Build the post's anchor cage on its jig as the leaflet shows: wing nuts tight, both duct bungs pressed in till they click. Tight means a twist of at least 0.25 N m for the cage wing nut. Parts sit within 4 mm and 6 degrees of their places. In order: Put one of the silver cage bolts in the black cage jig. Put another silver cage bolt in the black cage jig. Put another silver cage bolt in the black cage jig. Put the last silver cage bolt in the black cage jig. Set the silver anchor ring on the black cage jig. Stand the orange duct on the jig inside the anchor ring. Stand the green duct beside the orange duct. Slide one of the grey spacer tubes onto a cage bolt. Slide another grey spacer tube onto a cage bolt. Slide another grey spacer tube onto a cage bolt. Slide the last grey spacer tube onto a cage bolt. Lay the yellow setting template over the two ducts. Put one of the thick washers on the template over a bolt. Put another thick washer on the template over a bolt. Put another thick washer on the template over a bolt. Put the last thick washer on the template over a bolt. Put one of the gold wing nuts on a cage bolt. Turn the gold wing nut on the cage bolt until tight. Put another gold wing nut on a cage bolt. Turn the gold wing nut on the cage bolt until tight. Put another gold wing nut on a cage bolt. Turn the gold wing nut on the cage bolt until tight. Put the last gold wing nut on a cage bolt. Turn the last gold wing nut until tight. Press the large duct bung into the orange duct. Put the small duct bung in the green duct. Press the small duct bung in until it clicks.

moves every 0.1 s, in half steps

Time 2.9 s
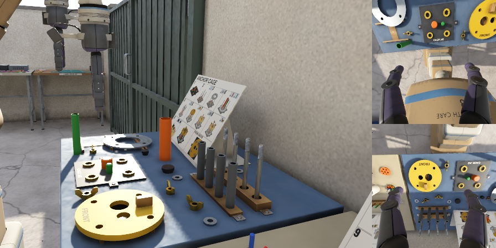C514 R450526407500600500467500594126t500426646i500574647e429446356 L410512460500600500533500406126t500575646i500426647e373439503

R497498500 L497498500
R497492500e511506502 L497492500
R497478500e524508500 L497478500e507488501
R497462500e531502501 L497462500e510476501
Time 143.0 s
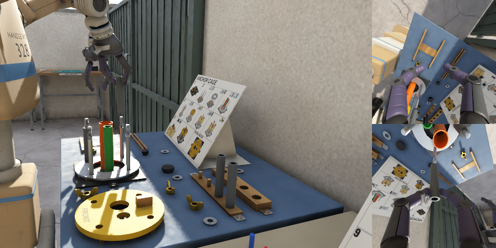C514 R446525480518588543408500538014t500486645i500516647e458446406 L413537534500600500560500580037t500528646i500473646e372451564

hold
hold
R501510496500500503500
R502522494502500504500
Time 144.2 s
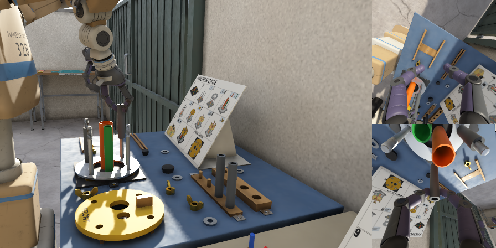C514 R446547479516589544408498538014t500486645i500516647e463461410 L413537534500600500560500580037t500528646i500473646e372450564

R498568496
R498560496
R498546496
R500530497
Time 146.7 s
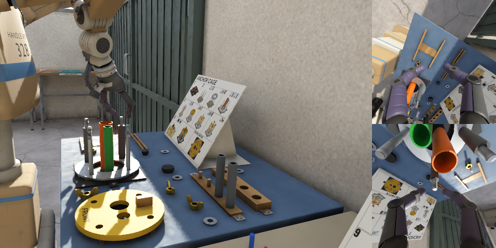C514 R447548479516588544408497539035t500474646i500526647e464462410 L413537534500600500560500580037t500528646i500473646e372450564

R529460473497514500500
R554480454496526502500
R573494436493536505500
R587500422490546505500
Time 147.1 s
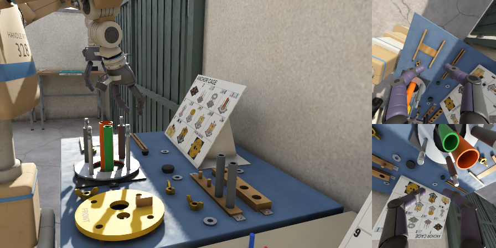C514 R460545468522590536418497557035t500474646i500526647e467458402 L413537534500600500560500580037t500528646i500473646e372450564

R594504418490554505500e517494454
R597508415491562508500
R597510415492566509500
R595510416491566510500
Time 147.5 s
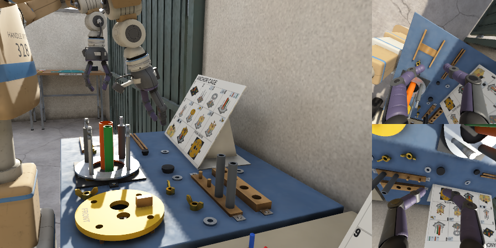C514 R481547450529594518452498588035t500474646i500526647e470458391 L413537534500600500560500580037t500528646i500473646e372451564

R598512416492566512500
R598512416495566512500
R598512416496566510500e510516477
R597512415496562510500e507516483
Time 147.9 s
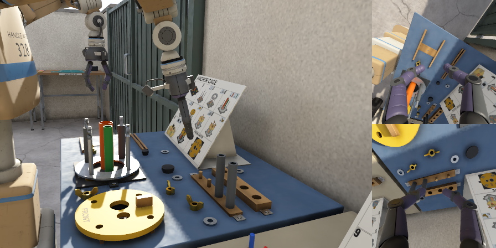C514 R502550432525597501499499600035t500474646i500526647e473462384 L413537534500600500560500580037t500528646i500473646e372450564

R597512418499558510500e506520490
R590514422501548508500
R582512428500540506500
R559506445500528503500
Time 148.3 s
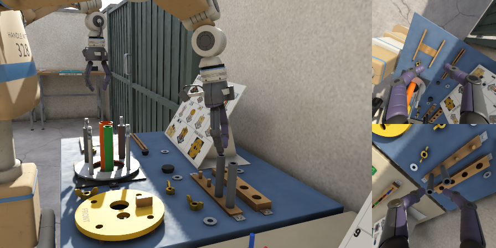C514 R521553416517598494533501594035t500474646i500526647e475467382 L413537534500600500560500580037t500528646i500473646e372451564

R540502464501518501500
R520500480
R507500493
hold
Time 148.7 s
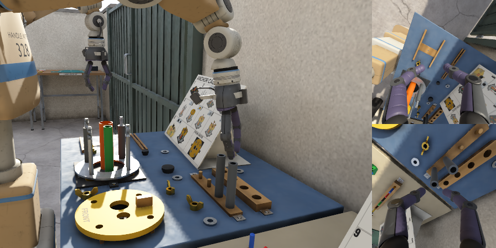C514 R525554413516599494538500593035t500474646i500526647e475469383 L413537534500600500560500580037t500528646i500473646e372450564

hold
hold
R497514497499502499500
R499532499
R499540499
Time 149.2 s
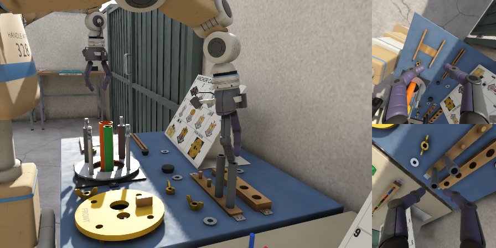C514 R525557413516598493538501592035t500474646i500526647e475471384 L413537534500600500560500580037t500528646i500473646e372451564

R497538497501500499500
R497530497
R497518497
R496510499
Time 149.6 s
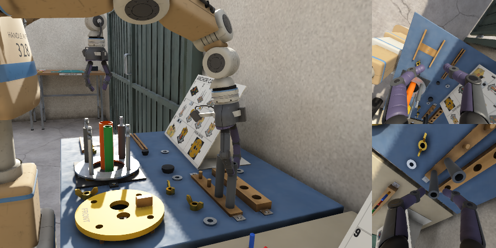C514 R526564413517598493538500592035t500474646i500526647e476476384 L413537534500600500560500580037t500528646i500473646e372450564

hold
R497498497
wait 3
Rt500504500i500494500
hold
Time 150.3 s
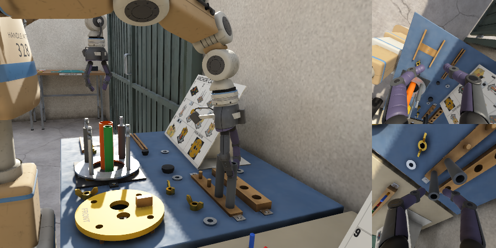C514 R526565413517598493538500592033t500475646i500525647e476476384 L413537534500600500560500580037t500528646i500473646e372451564

Rt500504500
Rt500504500i500494500
Rt500504500i500494500
Rt500504501i500494500
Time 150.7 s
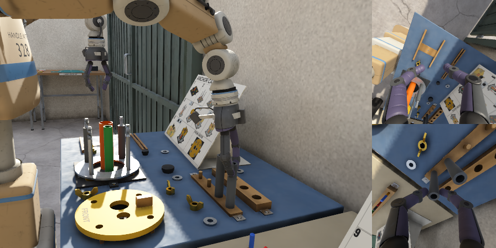C514 R526565413517598493538500592020t500481646i500518647e476476384 L413537534500600500560500580037t500528646i500473646e372450564

Rt500504500i500497499
Rt500505498i500491496
Rt500510495i500482492
Rt500515493i500476489
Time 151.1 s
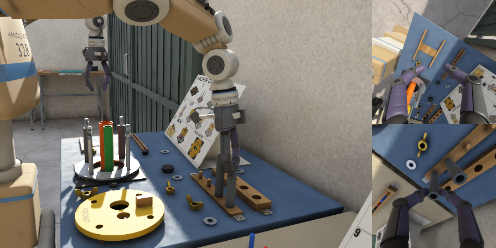C514 R526565413517598493538500592016t500482646i500515646e476476384 L413537534500600500560500580037t500528646i500473646e372451564

R497486497
R497466497t500515494
R496448499t500509497i500487495
R494440500500498500500
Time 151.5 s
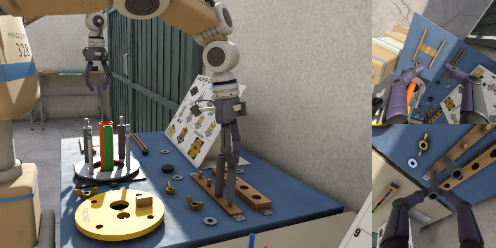C514 R526559413517598493538500592015t500483645i500514646e476472383 L413537534500600500560500580037t500528646i500473646e372450564

R480440504500494500500
R460448510500486500500
R435452520500474500500e491450474
R410452530499462501500t500510496i500485494e486440474
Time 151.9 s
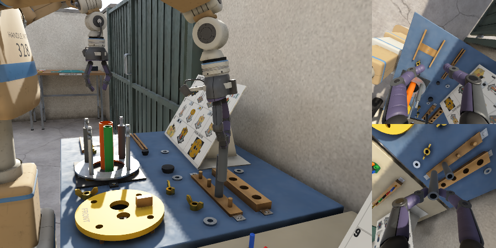C514 R518548416518598495528499596015t500483646i500514646e474463378 L413537534500600500560500580037t500528646i500473646e372451564

R393454534499452501500t500512495i500482493e484446478
R386456535500446503500t500515494i500479491e485454481
R383458538500440503500t500516493i500476489e478448491
R386460538500440503500t500518492i500474487e476450503
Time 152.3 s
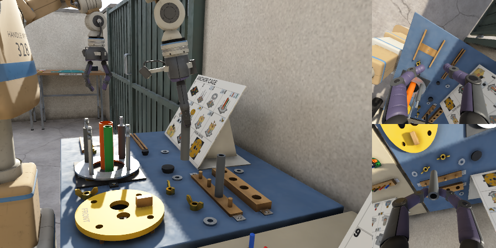C514 R495539424519598502490500599014t500483645i500514646e470451373 L413537534500600500560500580037t500528646i500473646e372450564

R383462538499436504500t500520491i500471485
R383462538499436504500
R382464540500434503500t500520491
R385464540499436501500
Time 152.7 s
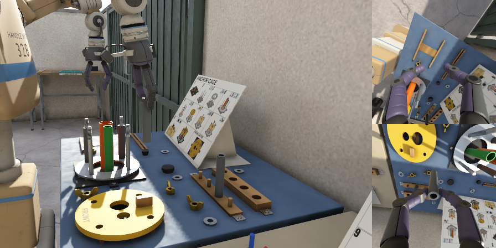C514 R471531432516598510446500584013t500484645i500514646e466443376 L413537534500600500560500580037t500528646i500473646e372451564

R382466540499438501500e474466538
R382468540500442503500e476472543
R385474540500448503500e476480548
R393480536500456503500
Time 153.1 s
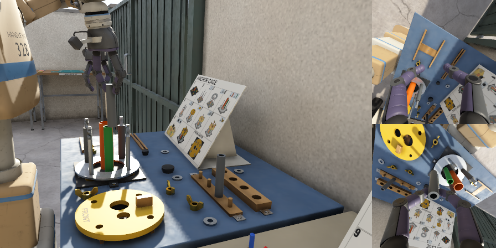C514 R447525441511598515416501555013t500484645i500514646e460436385 L413537534500600500560500580037t500528646i500473646e372450564

R411488531500466503500
R439498521500478503500
R464504511500488503500t500518492i500474487
R485504502t500511495i500483493
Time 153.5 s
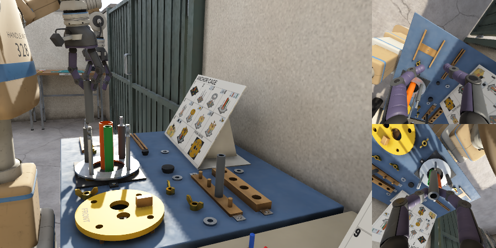C514 R433524446507598516408501539013t500484645i500514646e456434393 L413537534500600500560500580037t500528646i500473646e372450564

R494500498501498501500t500509497i500487495
hold
hold
Ri500487495
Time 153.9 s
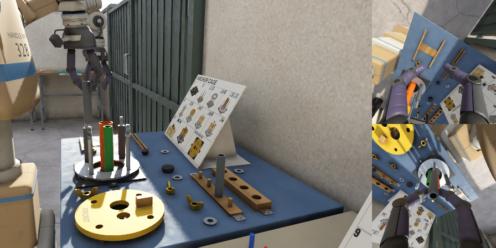C514 R432525446507598516407500538015t500483646i500514646e456435393 L413537534500600500560500580037t500528646i500473646e372451564

hold
R500504500
R500516503500500503500
R500524503
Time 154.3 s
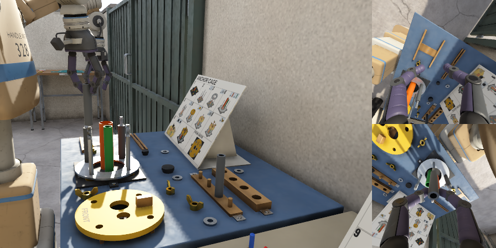C514 R432527447505599516407499538015t500483646i500514646e457436394 L413537534500600500560500580037t500528646i500473646e372451564

R500524500
R499528499
R497542497
R498556496
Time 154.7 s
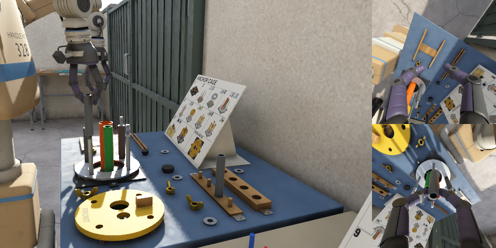C514 R432535447505599516407499538015t500483646i500514646e459441398 L413537534500600500560500580037t500528646i500473646e372451564

R498568496
R499572499t500512495i500484493e512548535
R499572499t500514494i500481492
R498570496t500516493i500478490
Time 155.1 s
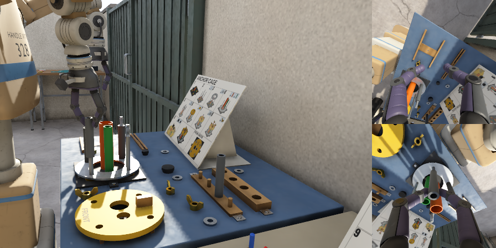C514 R432551447505599516407499538014t500483645i500514646e461451406 L413537534500600500560500580037t500528646i500473646e372450564

R498566496t500518492i500475488
R498556496t500519491i500472486
R498538496t500520491i500471485
R497520497i500470484
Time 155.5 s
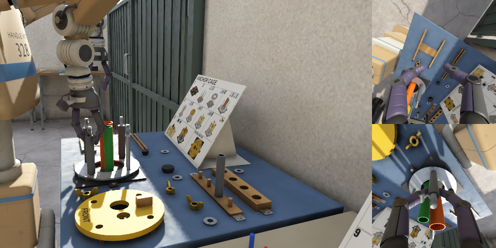C514 R432562447505599516407499538013t500484645i500514646e463462410 L413537534500600500560500580037t500528646i500473646e372450564

R499506499t500515494i500478490
Rt500508497i500487495
Rt500511496i500484493
Rt500513495i500480492
Rt500507497i500490496
Rt500501500i500499500
Rt500498500i500502500
Rt500496500i500504500
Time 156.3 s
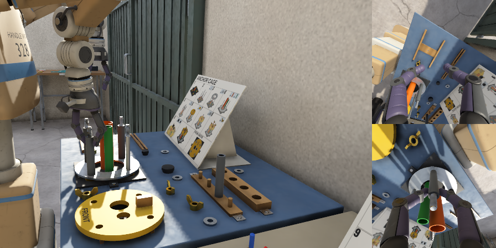C514 R432562447505599516407499538017t500482646i500516647e463462410 L413537534500600500560500580037t500528646i500473646e372450564

Rt500491500i500510500
Rt500491500i500510500
Rt500496500i500507500
hold
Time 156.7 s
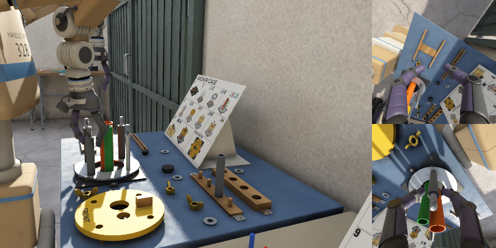C514 R432563447505599516407499538035t500473646i500525647e463462410 L413537534500600500560500580037t500528646i500473646e372450564

hold
hold
hold
R498472496
R498446496
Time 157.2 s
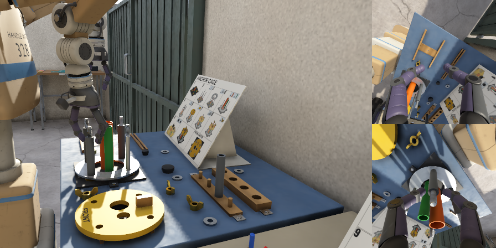C514 R432559447505599516408499538035t500474646i500526647e463461409 L413537534500600500560500580037t500528646i500473646e372450564

R500428497
R503424497e491440468
R517440493500508500500e495452463
R538462488500516500500
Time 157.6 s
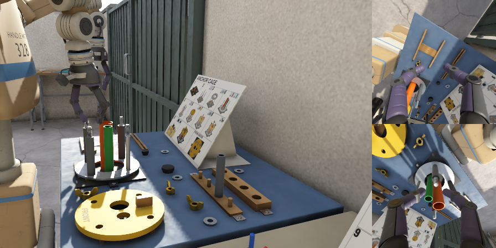C514 R435546447506598516409499541035t500474646i500526647e462449403 L413537534500600500560500580037t500528646i500473646e372450564

R570482482500530500500
R598494474500544500500
R614504467499556499500
R620508467499566499500
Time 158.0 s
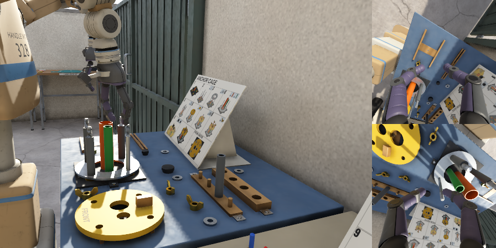C514 R456545441511599512428499570035t500474646i500526647e467450391 L413537534500600500560500580037t500528646i500473646e372451564

R624510468499574499500
R625514467500576497500e515520471
R625516467500576497500e513524485
R627514468500578497500e511526496
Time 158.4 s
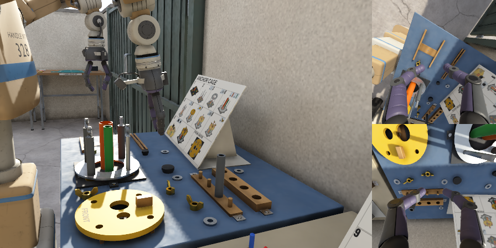C514 R484549435515599504477500597035t500474646i500526647e471455384 L413537534500600500560500580037t500528646i500473646e372451564

R625516467500574497500e510532509
R624516468500570497500e507532522
R616514472500560497500
R606514474500550497500
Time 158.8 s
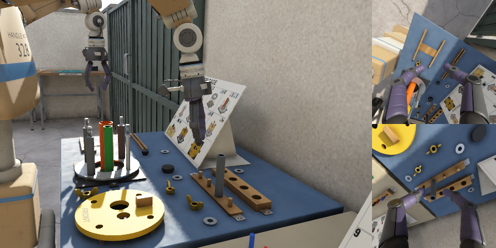C514 R510552428515599496525500597035t500474646i500526647e473461387 L413537534500600500560500580037t500528646i500473646e372450564

R580510480500534497500
R550504488500520497500
R525500496501510496500
R508500497
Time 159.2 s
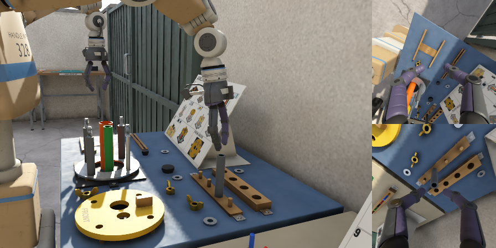C514 R520554426515599494538500592035t500474646i500526647e472467393 L413537534500600500560500580037t500528646i500473646e372450564

R500498497500500497500
hold
hold
hold
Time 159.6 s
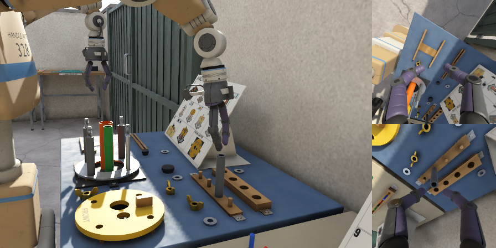C514 R520554426516598493538500593035t500474646i500526647e472467393 L413537534500600500560500580037t500528646i500473646e372450564

R497514497
R497532497
R498540496499500499500
R498538496
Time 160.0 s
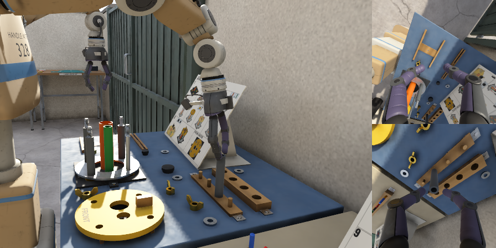C514 R520561426517598493538501593035t500474646i500526647e473471394 L413537534500600500560500580037t500528646i500473646e372450564

R497530497
R497520497
R497510497
hold
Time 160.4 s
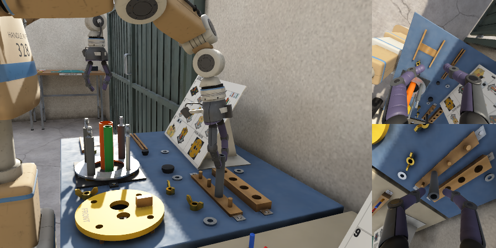C514 R520565426517598492538501593035t500474646i500526647e473474395 L413537534500600500560500580037t500528646i500473646e372450564

hold
R497498497
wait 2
Rt500504501i500495500
hold
Rt500504500i500495500
Rt500506500i500495500
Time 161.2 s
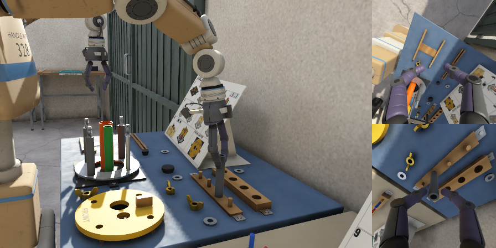C514 R520565426517598493538501593027t500478646i500522647e473474395 L413537534500600500560500580037t500528646i500473646e372450564

Rt500506500i500495500
Rt500505500i500495500
Rt500501500i500498500
Rt500508497i500488496
Rt500516493i500477490
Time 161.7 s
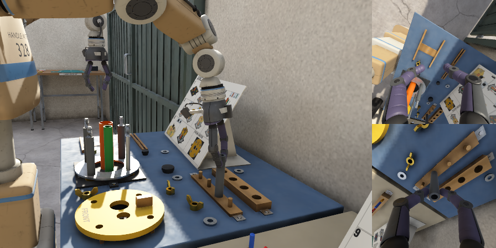C514 R520565426517598493538501593018t500483646i500518647e473474395 L413537534500600500560500580037t500528646i500473646e372450564

Rt500522489i500469483
R497486497i500470484
R497464497t500515494i500477490
R496446496t500509497i500486495
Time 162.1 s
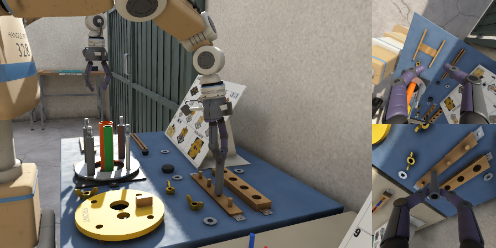C514 R520562426517598493538500593014t500485645i500516646e473472394 L413537534500600500560500580037t500528646i500473646e372450564

R494440498
R483440504500494500500
R461442514500484500500i500486495
R436444524501474501500
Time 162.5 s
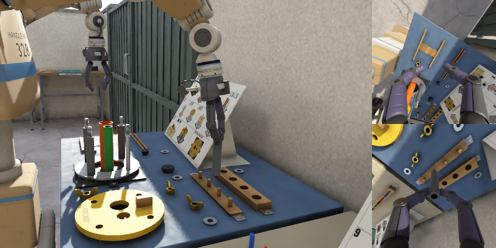C514 R516550428518598494533500595015t500484646i500516646e472464391 L413537534500600500560500580037t500528646i500473646e372450564

R416440535501462501500t500511496i500484494
R401440543499454501500t500514494i500481492e481444494
R395444546499448501500t500516493i500478490e478446504
R393448549500444503500t500517492i500475488e476452509
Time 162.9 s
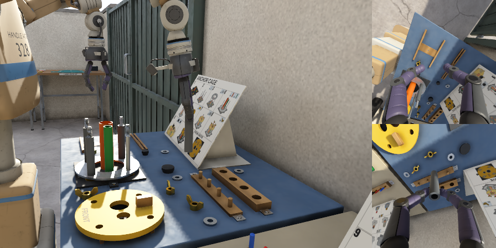C514 R497538437519598500501500600015t500485646i500516646e469452388 L413537534500600500560500580037t500528646i500473646e372450564

R394450548500444503500t500519491i500472486e475458513
R391452548500442503500t500521490i500470484
R388454548499444501500
R394460548499450501500
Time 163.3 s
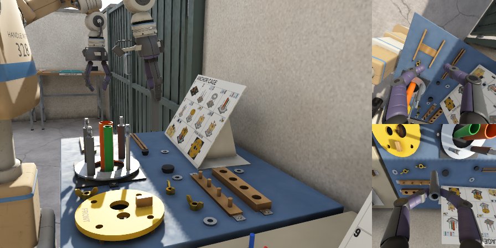C514 R474528448517598507461501592014t500486645i500516646e463443391 L413537534500600500560500580037t500528646i500473646e372450564

R403468543500460503500
R421480535500470503500t500517492i500473487
R445496523500480503500t500515493i500476489
R468504512500490503500t500513494i500479491
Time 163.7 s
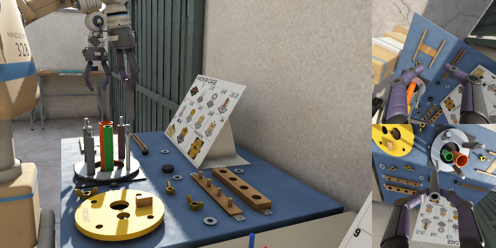C514 R458524456515598510441501580014t500485645i500516646e458440398 L413537534500600500560500580037t500528646i500473646e372450564

R486502504t500509497i500486495
R494500500500498500500
R497498497
hold
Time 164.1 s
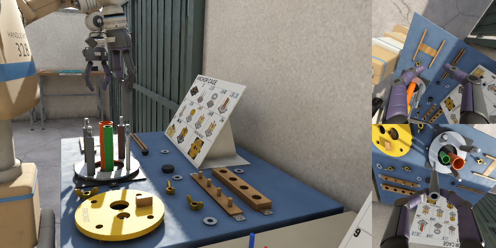C514 R456524457514598510439501579015t500484646i500516646e458440399 L413537534500600500560500580037t500528646i500473646e372450564

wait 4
R498498496
hold
hold
R503510497
R506522500501500501500
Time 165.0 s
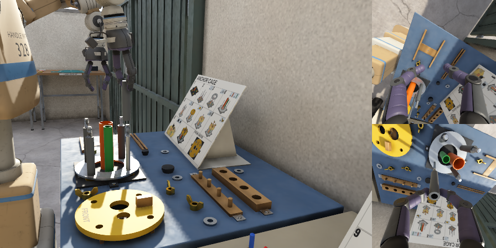C514 R456525456514598510439501579015t500484646i500516646e458440399 L413537534500600500560500580037t500528646i500473646e372450564

R503526500e506514505
R500526497
R498536496
R498548496
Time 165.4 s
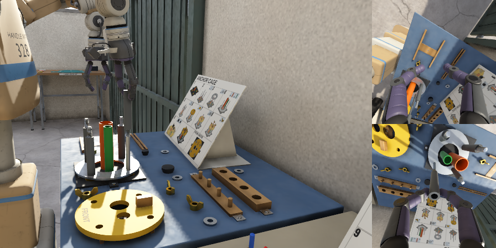C514 R457532457513599511439500579015t500484646i500516646e460444400 L413537534500600500560500580037t500528646i500473646e372451564

R500562497
R499568499
R497570497t500511496i500484494
R498572496t500513494i500481492
